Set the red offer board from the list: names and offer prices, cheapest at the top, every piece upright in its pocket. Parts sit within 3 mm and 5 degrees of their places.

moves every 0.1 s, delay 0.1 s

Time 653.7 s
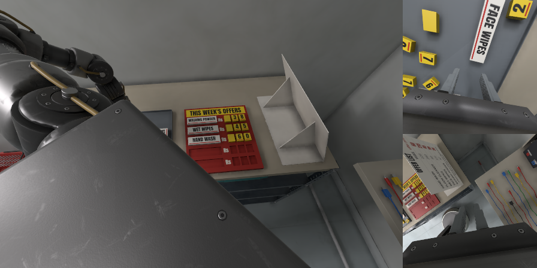C557 R647565288503596529595506471020e629503208 L411664369500600500492500600048e381547342 E544558

L447504505
L452507504
L462510503
L473513502
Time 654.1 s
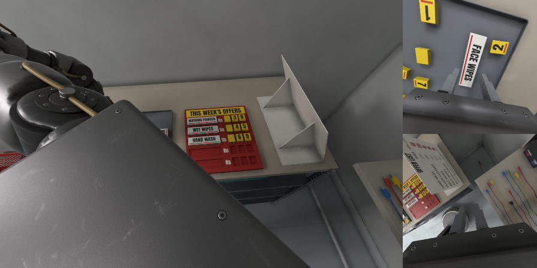C557 R647565288503596529596506471020e629504208 L391667371500600500492500600048e378546338 E544558

L485513501
L493511501
L498507501
hold
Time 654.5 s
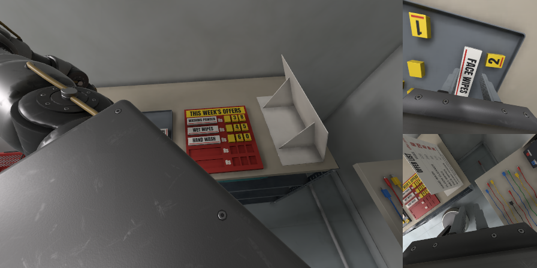C557 R647565288503596529596506471020e629504208 L387672371500600500492500600048e380547341 E544558

hold
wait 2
L501502497500501500500
L503505495
L503506495
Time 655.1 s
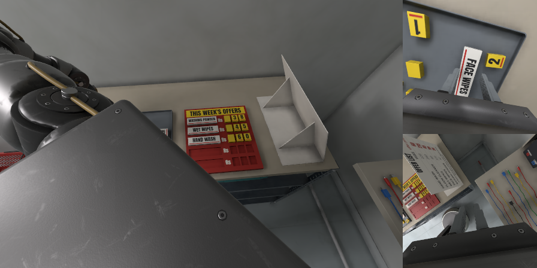C557 R647565288503596529595506471020e629504208 L387672371500600500492500600048e380548341 E544558

L501506498500501500500
L500508499
L500511500
L500509500
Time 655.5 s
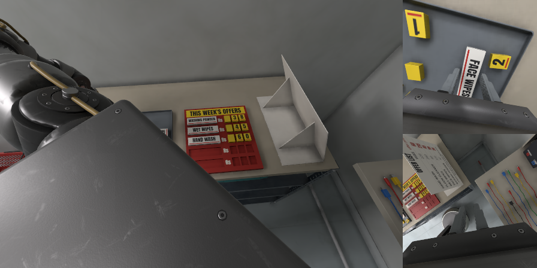C557 R647565288503596529596506471020e629504208 L388675370500600500493500600048e382550343 E544558

L500505500
hold
hold
hold
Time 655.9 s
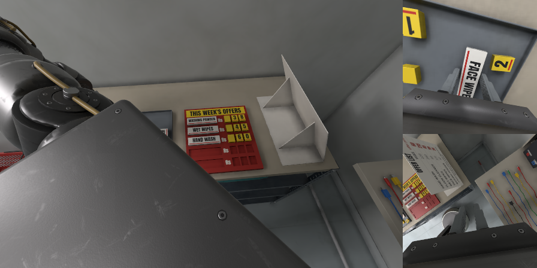C557 R647565288503596529596506471020e629504208 L388677370500600500493500600048e383550344 E544558

L500500500500500500484
hold
hold
hold
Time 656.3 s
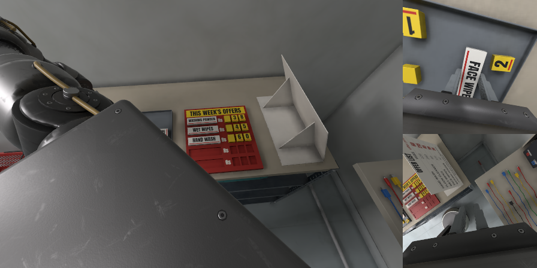C557 R647565288503596529596506471020e629504208 L388677370500600500493500600039e383550344 E544558

hold
L500500500500500500492
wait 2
L500490500
L502480500
L511473496
L523473493
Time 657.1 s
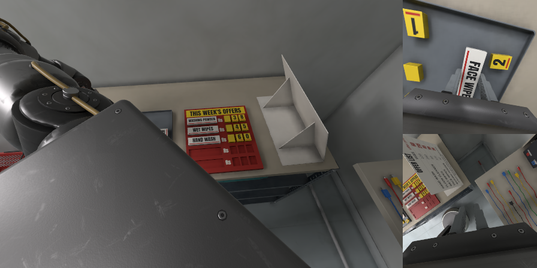C557 R647565288503596529596506471020e629504208 L388672370500600500493500600039e379547340 E544558

L538478489
L547486486
L553493485
L554497485499499500500
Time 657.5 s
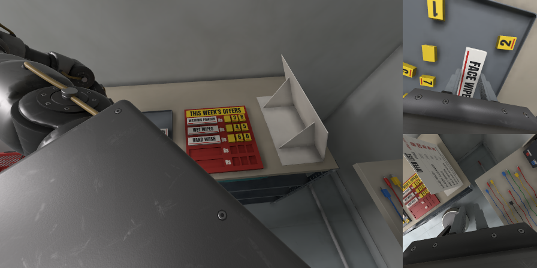C557 R647565288503596529595506471020e629504208 L404665365500600500493500600039e379545339 E544558

L554499485
L553499484
L554499484
L553500485
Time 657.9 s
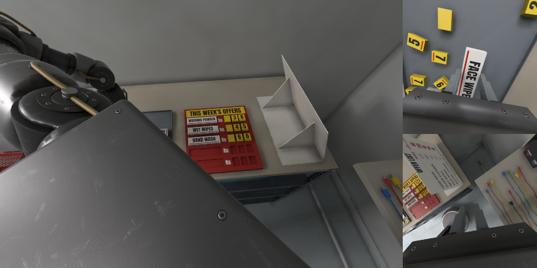C557 R647565288503596529596506471020e629504208 L425664359499600500492500600039e386550348 E544558

L554500485
L554500485
L554500484
L554500484
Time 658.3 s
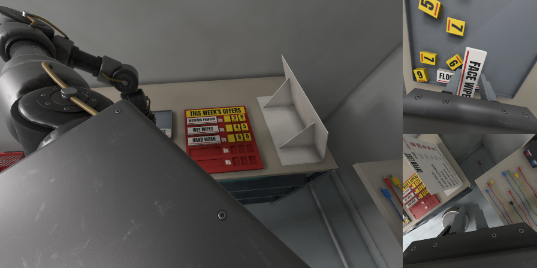C557 R647565288503596529595506471020e629504208 L446664352500600500492500600039e399559359 E544558

L554500484
L554499485
L554499485e560520524
L554500484500499500500e564518521
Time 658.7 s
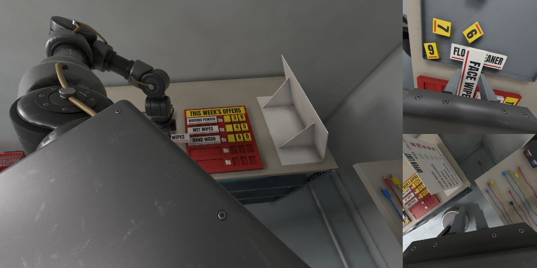C557 R647565288503596529595506471020e629504208 L468664346500600500492500600039e421568369 E544558

L553501484e567514517
L553502484
L548505486
L540509488e554505503
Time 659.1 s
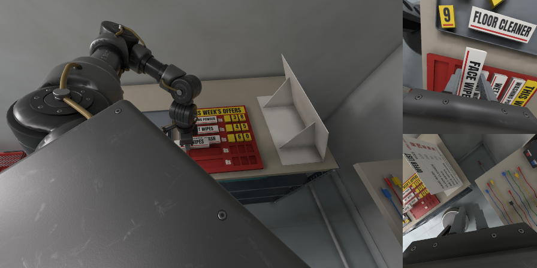C557 R647565288503596529595506471020e629504208 L491665339500600500491500600039e447573374 E544558

L527514492e537504501
L515516496
L505514498
L501510499
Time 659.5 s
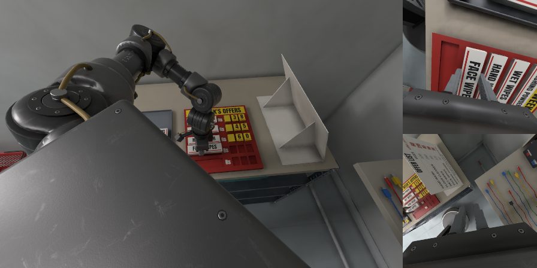C557 R647565288503596529595506471020e628504208 L498671337499600500491500600039e457576373 E544558

hold
hold
L500500500
hold
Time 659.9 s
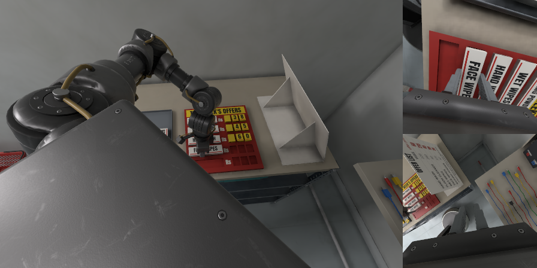C557 R647565288503596529595506471020e629504208 L499672337500600500491500600039e457577373 E544558

hold
L500501500
L500503500501501499500
L500505500
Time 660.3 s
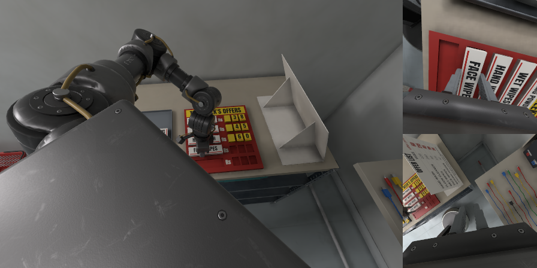C557 R647565288503596529596506471020e629504208 L499672337500600500492500600039e457577373 E544558

L500505500
L500505500
L500504500
L500503500
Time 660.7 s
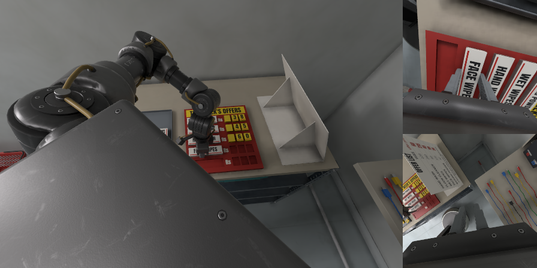C557 R647565288503596529596506471020e629504208 L499675337501600500492500600039e457579372 E544558

hold
hold
L500500500500500500510
L500500500500500500508
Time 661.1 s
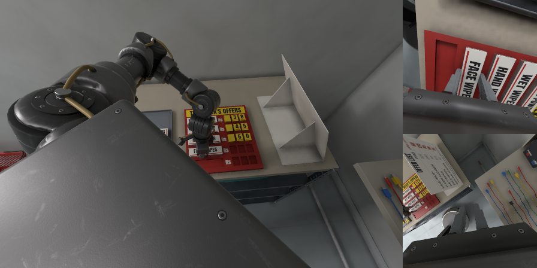C557 R647565288503596529595506471020e629504208 L499675337500600500492500600039e457579373 E544558

hold
hold
L500495499500499499500
L499485500
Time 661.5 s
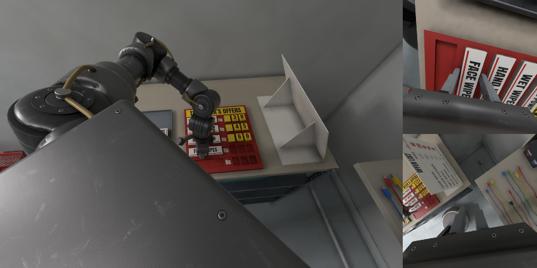C557 R647565288503596529595506471020e629504208 L499675337500600500492500600047e457579373 E544558

L491476500500498500500
L477474499500495501500
L461479496500493501490
L449487491500492500500
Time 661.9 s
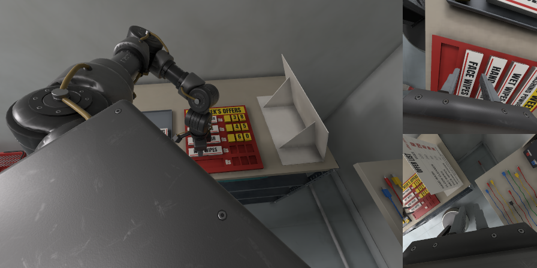C557 R647565288503596529595506471020e628504208 L493666337500600500487500599047e449573374 E544558

L444494484500491500500e450495495
L444499478499491500500e453498490
L451503473499492500500
L459507471500493501500
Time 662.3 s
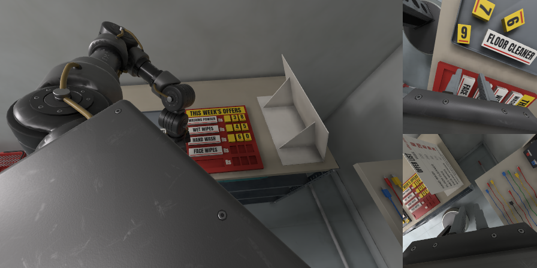C557 R647565288503596529596506471020e629504208 L472664330500600500476500597037e430572371 E544558

L469510475500494501500
L480513482500495500500
L487515488500496500500
L494512494
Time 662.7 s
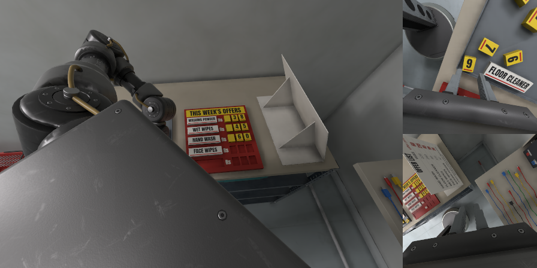C557 R647565288503596529595506471020e629504208 L460668321500600500468500595037e423577367 E544558

L499507499
L501503501
L501501500
hold
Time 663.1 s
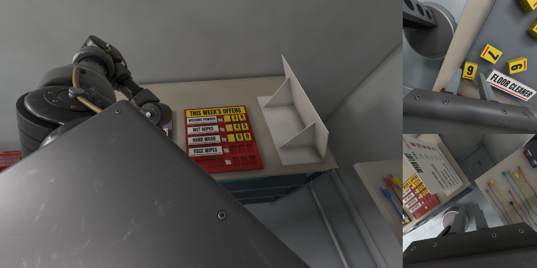C557 R647565288503596529595506471020e629504208 L459671320500600500467500594037e422578367 E544558

hold
L500505500
L500509500
L500510500
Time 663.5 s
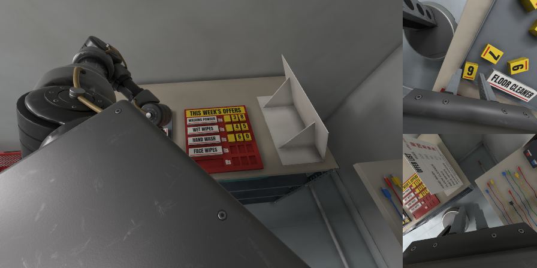C557 R647565288503596529596506471020e629504208 L459673320500600500467500594037e422579366 E544558

L500508500
L500505501
L499503503
L498501506
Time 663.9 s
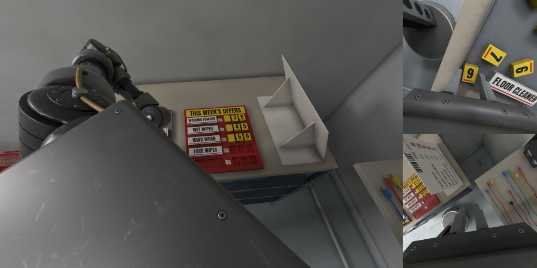C557 R647565288503596529595506471020e629504208 L459676321500600500467500594037e421580365 E544558

L497500507
L498501506
L499502503
L500503500
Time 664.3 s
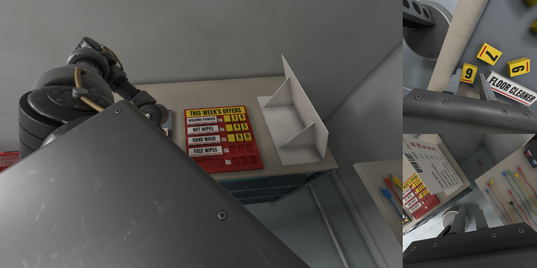C557 R647565288503596529596506471020e629504208 L458676323500600500467500594037e418579365 E544558

L500503499
hold
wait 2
L500500500500500500485
hold
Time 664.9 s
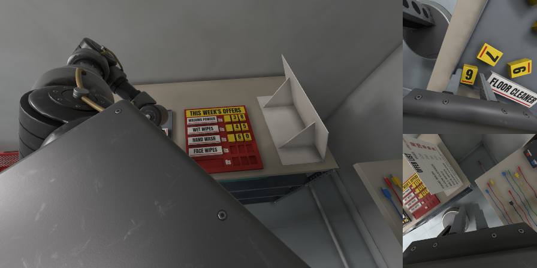C557 R647565288503596529595506471020e629504208 L458677323500600500467500594037e418579365 E544558

hold
hold
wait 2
L500499500500500500492
hold
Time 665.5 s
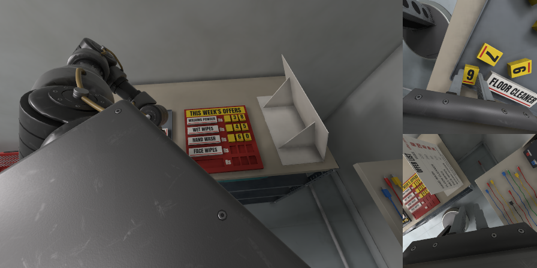C557 R647565288503596529595506471020e629504208 L458677323500600500467500594029e418579365 E544558

hold
hold
L500490500
L501481500500501500500
L506476503500506500500
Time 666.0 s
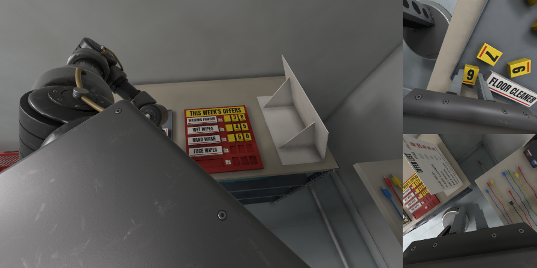C557 R647565288503596529596506471020e629504208 L459673323500600500467500595029e418577365 E544558

L512478505500513500500
L521482509500517501500e529493515
L528487512500519501500e537494515
L533491514500520501500
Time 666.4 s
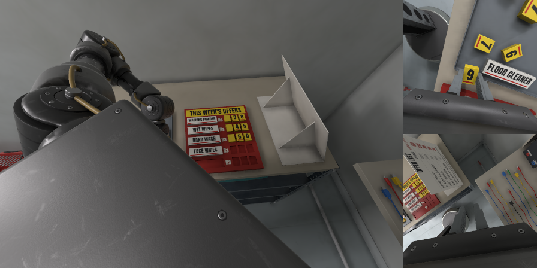C557 R647565288503596529596506471020e629504208 L465666325500600500484500599029e428574370 E544558

L534495513500521500500
L534497513500521500500
L534498512500521500500
L535498511500520500500
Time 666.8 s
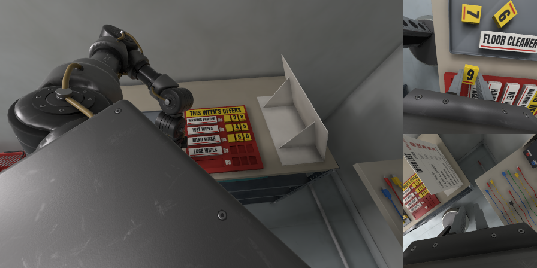C557 R647565288503596529595506471020e629504208 L478664331500600500513500599029e441573373 E544558

L535499511500520500500
L536500510500520500500e535491506
L535500510501520499500e536487505
L535499509501520499500e534491502
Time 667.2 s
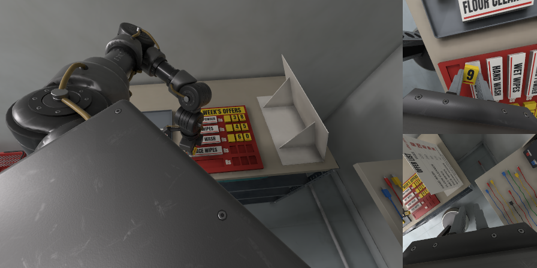C557 R647565288503596529595506471020e629504208 L492664335499600500540501592029e455571375 E544558

L535499508500520500500
L536500507500520500500
L536500507500520500500
L536500506500520500500
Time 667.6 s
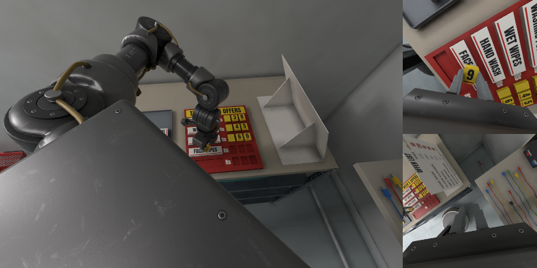C557 R647565288503596529595506471020e629504208 L506664338500600500564500577029e467570374 E544558

L536500505500520500500
L536499504500520499500
L536499504500520499500
L536500503500520499500
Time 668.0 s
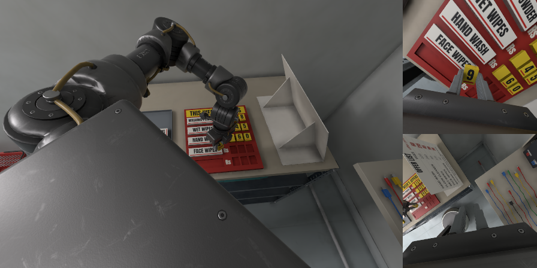C557 R647565288503596529595506471020e629504208 L521664340500600500583501556029e478569372 E544558

L536501503501521500500e533495491
L536503502501520500500e533495490
L535504501500520500500
L532506501500518499500
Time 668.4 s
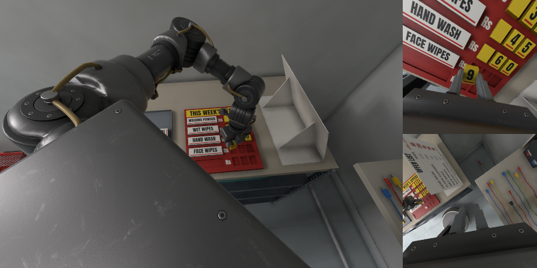C557 R647565288503596529595506471020e629504208 L535665341499600500595500531029e491568368 E544558

L527508501500516499500
L516512500500512500500
L509514500500508500500
L504513500
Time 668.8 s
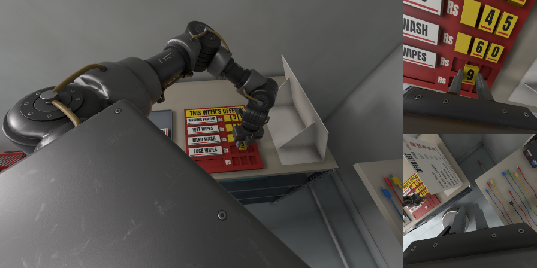C557 R647565288503596529595506471020e629504208 L544669341499600500599501510029e498570364 E544558

L501509500
L499505500
hold
L500500500
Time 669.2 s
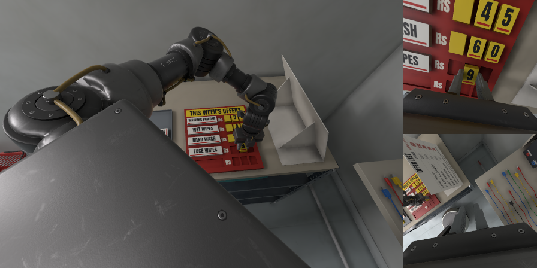C557 R647565288503596529596506471020e629504208 L545672341500600500600500509029e498572364 E544558

hold
hold
L500502499
L499504499501501500500
L499506500
